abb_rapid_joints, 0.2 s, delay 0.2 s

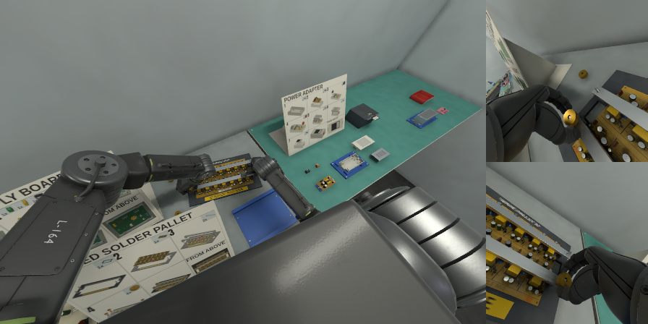R joints -4 16 -11 108 -5 -69 35, 457 -238 846, 0 1 -100, 95 -30 -1, 19, tips 12 24 104, 20 55 105, 5 56 105, -9 35 48, -18 35 43. L joints 78 -2 -131 69 74 -81 157, 493 62 847, 0 0 -100, -29 -96 0, 34, tips 12 -16 105, 20 -63 105, 5 -63 105, -8 -33 55, -18 -32 50. Torso joints 840. Base. Camera 119 -31 1499, 52 -22 -83, -40 -92 0
T_ROB_R: MoveAbsJ [-4.3,16.2,-10.9,107.5,-4.7,-68.6,35.1], vmax, fine, tool0;
T_ROB_R: g_MoveTo 19.5;
T_ROB_R: Set_thumb [11.7,23.9,103.8];
T_ROB_R: Set_index [20.2,55.4,104.7];
T_ROB_R: Set_middle [4.6,56.5,104.7];
T_ROB_R: Set_ring [-8.6,34.5,47.8];
T_ROB_R: Set_little [-18.1,34.7,42.9];
T_ROB_L: MoveAbsJ [78.3,-2.3,-131.4,69.1,74.2,-80.6,156.7], vmax, fine, tool0;
T_ROB_L: g_MoveTo 34.1;
T_ROB_L: Set_thumb [12.2,-15.9,104.7];
T_ROB_L: Set_index [19.6,-62.6,105.3];
T_ROB_L: Set_middle [5.2,-62.6,105.3];
T_ROB_L: Set_ring [-8.2,-33.4,55.2];
T_ROB_L: Set_little [-18.2,-32.4,49.7];
Set_torso [840.1];
Set_base [0.0,0.0,0.0];

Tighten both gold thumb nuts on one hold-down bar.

T_ROB_R: MoveAbsJ [1.1,-5.6,-3.6,99.9,-37.7,-81.8,58.9], vmax, fine, tool0;
T_ROB_R: g_MoveTo 3.6;
T_ROB_R: Set_thumb [15.0,34.7,101.2];
T_ROB_R: Set_index [19.4,51.5,103.7];
T_ROB_R: Set_middle [4.5,49.9,102.5];
T_ROB_R: Set_ring [-8.7,35.6,46.8];
T_ROB_R: Set_little [-17.5,34.0,43.3];
T_ROB_L: MoveAbsJ [78.7,-4.1,-132.7,66.2,78.7,-80.7,158.4], vmax, fine, tool0;
T_ROB_L: g_MoveTo 34.4;
T_ROB_L: Set_thumb [12.3,-16.0,104.7];
T_ROB_L: Set_index [19.5,-62.4,105.3];
T_ROB_L: Set_middle [5.2,-62.5,105.2];
T_ROB_L: Set_ring [-8.2,-33.4,55.3];
T_ROB_L: Set_little [-18.0,-32.4,49.7];
